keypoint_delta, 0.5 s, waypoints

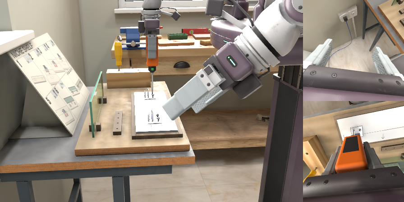R -3 206 1074, -1 100 0, 8 0 -100, 46. L 55 174 455, -69 69 19, 47 24 85, 94. Base. Camera 1190, 0 34 94, 100 1 0

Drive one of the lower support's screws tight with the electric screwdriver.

R501506499500501491498500510 L500500500499500500499500500 B500500500
